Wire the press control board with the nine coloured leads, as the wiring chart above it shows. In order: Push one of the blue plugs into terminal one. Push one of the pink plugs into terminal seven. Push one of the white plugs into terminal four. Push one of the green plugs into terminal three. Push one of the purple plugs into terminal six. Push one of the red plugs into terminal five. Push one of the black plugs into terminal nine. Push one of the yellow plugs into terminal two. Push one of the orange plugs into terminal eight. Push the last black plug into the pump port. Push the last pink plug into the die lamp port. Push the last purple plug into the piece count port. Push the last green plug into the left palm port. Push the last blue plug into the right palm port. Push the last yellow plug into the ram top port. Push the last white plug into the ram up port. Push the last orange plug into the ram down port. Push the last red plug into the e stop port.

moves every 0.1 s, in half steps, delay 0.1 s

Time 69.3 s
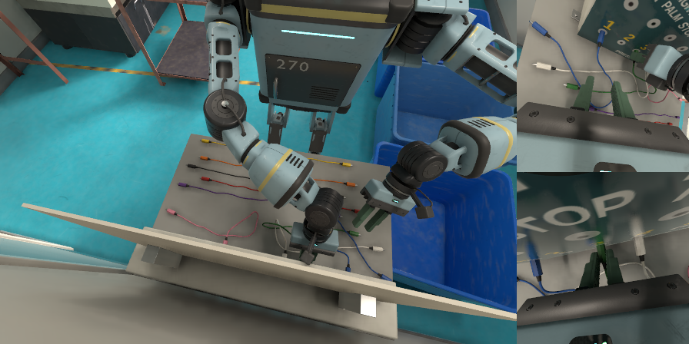C564 R530675265490589456402500521012e479609340 L564657285458576450409463520030e659603337

R500500502
R501500504
hold
hold
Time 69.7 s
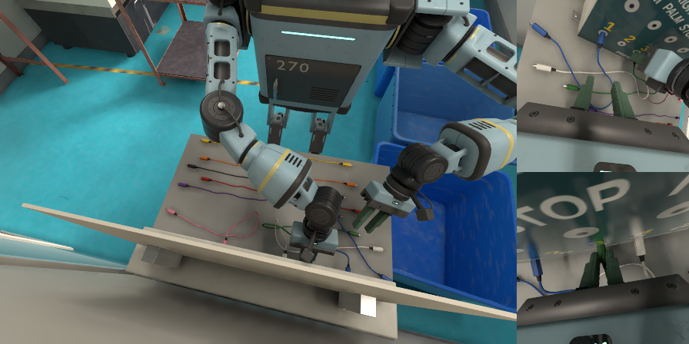C564 R530675265490588453402500521012e477609339 L564658283458576450409463519030e659603336

hold
R499500496
R498500492500500500518
hold
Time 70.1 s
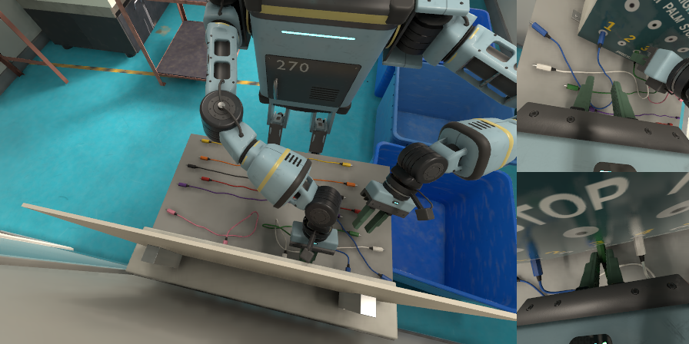C564 R530675265491588453402500520012e477609339 L564658284458576450409463519030e659603337

R500500502
R505490532
R502478557500504502500
R485474571500516502500 L503504503502492498500
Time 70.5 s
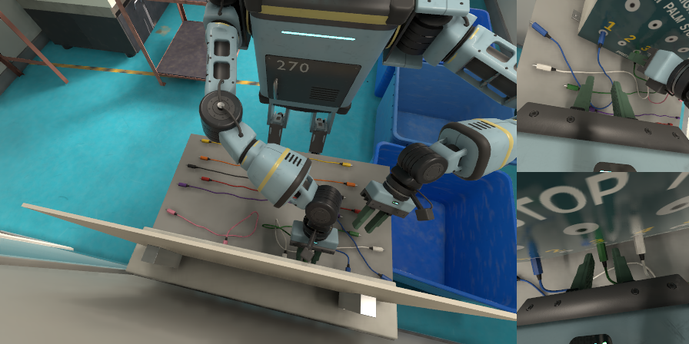C564 R530674267491588453402500520030e475608339 L564658284458576451409463519030e659604337

R461478576500528500500 L508510507505482497500
R437488567500536500500 L508514510507472494500
R422498556502538500500 L508516510507466492500
R416502547502538500500 L511518512508464492500
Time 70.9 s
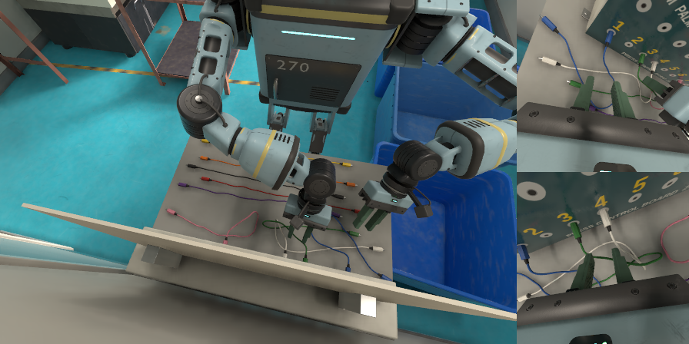C564 R523669282482588455407500538030e464604340 L566659285466579448407464507030e658605335

R413502544500538500500 L511516514508464492500
R413502544500536502500 L511516512508464492500
R414504546502538502500e440510523 L511516514508464492500
R416504545502538500500 L511516514508464492500
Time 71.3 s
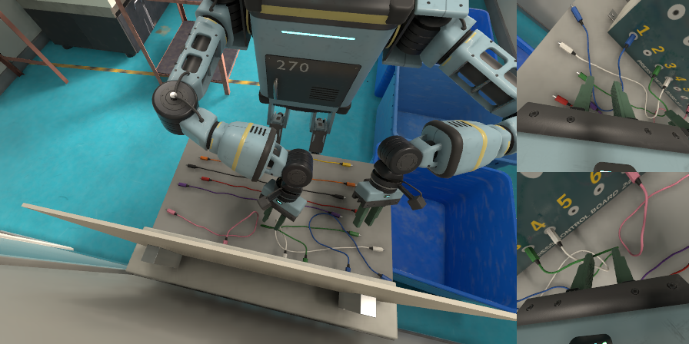C564 R504670292471588462421501562030e450604343 L568663288485583447407470479030e652607330

R416506545500536500500 L511516514507464492500
R416504545500536502500 L511516514507464492500
R416504547502538502500 L512516516508466492500
R418502547502538500500 L512516516508466492500
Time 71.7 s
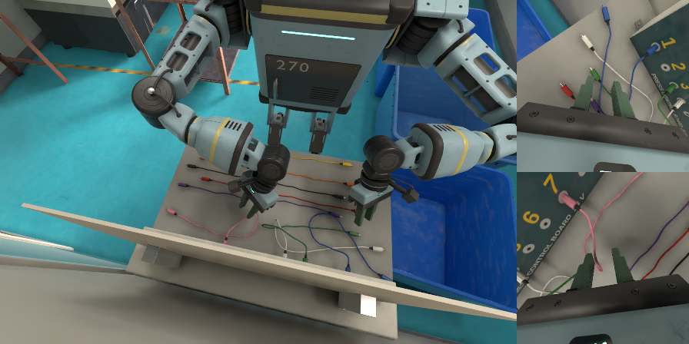C564 R485671302462588472441501581030e437606350 L570667291504586450415476453030e645610326

R416504545500536500500 L512516516508464492500
R416504545500536500500 L510516516508464492500
R418504547500536500500 L510516516508464492500
R420504546500538500500 L510514518508464492500e471508488
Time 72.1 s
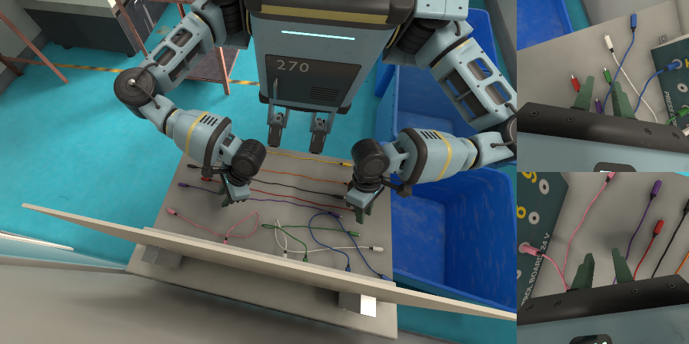C564 R467672311456588483466501594030e425607358 L573670294521589459429485431030e638613323

R420504546502536502500 L508514519508464492500e470496486
R418504547502536502500 L508514519507466492500e469484482
R420508546500536500500 L508516519507466492500e471476482
R422520544500536500500 L510514518508464492500e472474484
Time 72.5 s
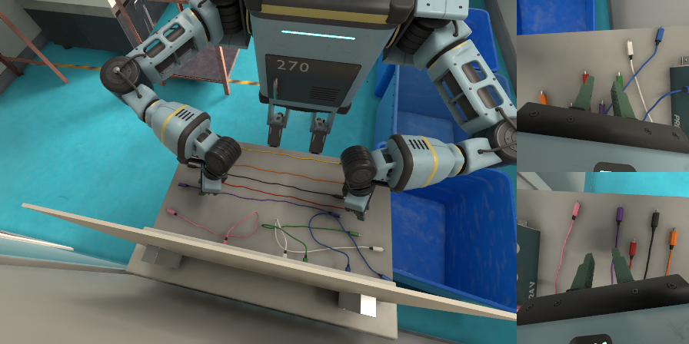C564 R449672321453588497493500600030e414607369 L575673299535589472450492414030e632613320

R427526541500536500500 L508512519509466494500e474474485
R442534533500526500500 L509520521507474494500e481482490
R460534523500514500500 L509522521503484497500e491496496
R480520513500506500500 L505512513
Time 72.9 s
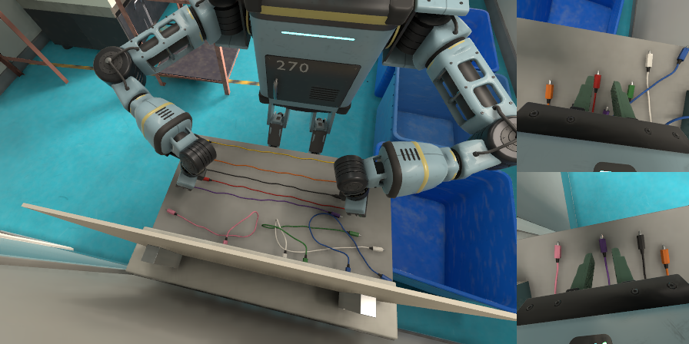C564 R433678330454588508518500598030e407608380 L577677303545588487472500404030e626608317

hold
L500500500500500500500
hold
R500502498
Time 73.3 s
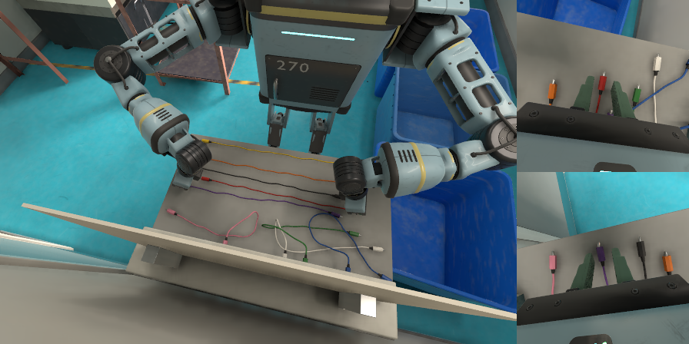C564 R431681332454588509520500598030e406609381 L577679304545588488475500403030e626608317

R496510493
R495522489
R498532490
R499538496
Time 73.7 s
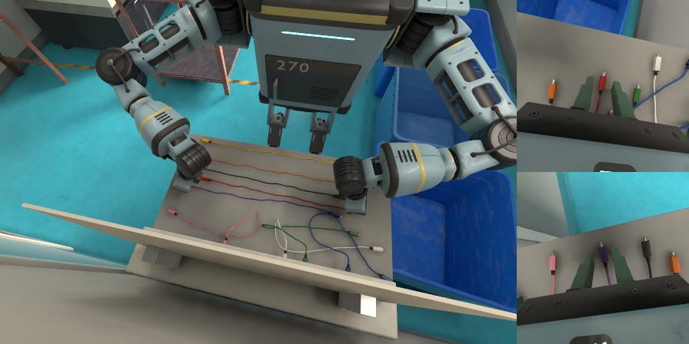C564 R430684330454588509520500598030e406610381 L577679304545588488475500403030e626608317

R500532500
R500522500
R500510500
hold
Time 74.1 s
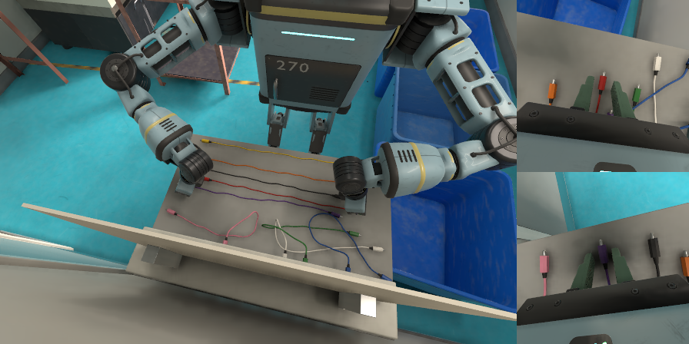C564 R430690330454588509520500598030e408613380 L577679305545588488475500403030e626608317

R500504500500500500470
hold
hold
hold
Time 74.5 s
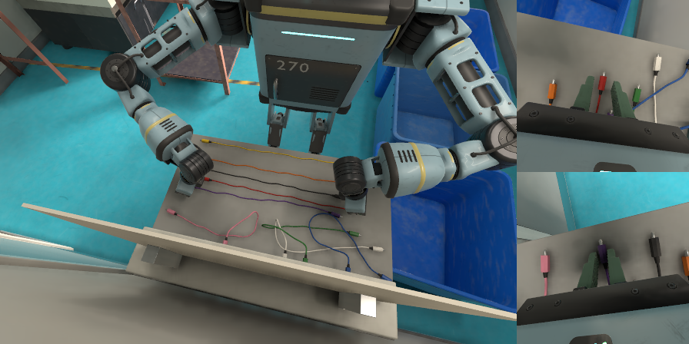C564 R430690329454588509520501598013e408613379 L577679304545588488475500403030e626608317

hold
hold
R500492502502496500500
R502468500502490500500
R510448492500480500500
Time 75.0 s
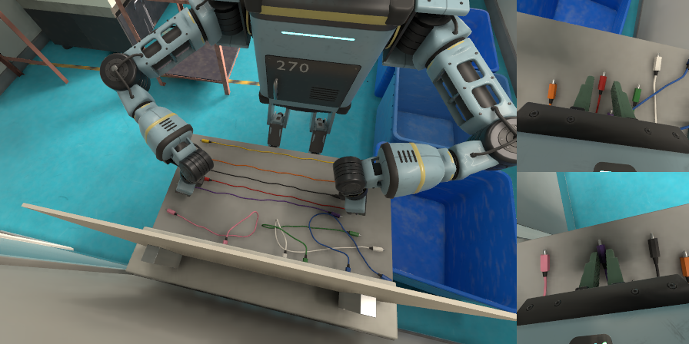C564 R430688330454588509518500598013e408613379 L577679304545588488475500403030e626609317

R525444482500470500500
R537454473500464500500
R548468465500462500500
R555480461500462500500
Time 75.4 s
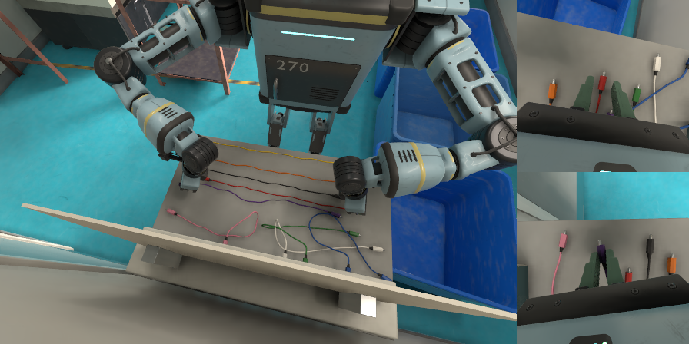C564 R436677325453588498495500600013e407608379 L577679304545588488475500403030e626608317

R559486460500462500500
R559490460500462500500e527490463
R559492460500462500500e527488463
R558490459500462498500
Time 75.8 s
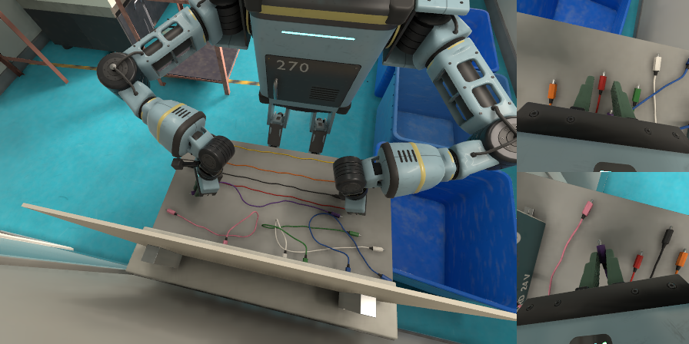C564 R449674317455588484467500594013e412607371 L577679304545588488475500403030e626608317

R559492460500462498500
R559490460500462500500
R559490462500462500500
R561490462500462500500
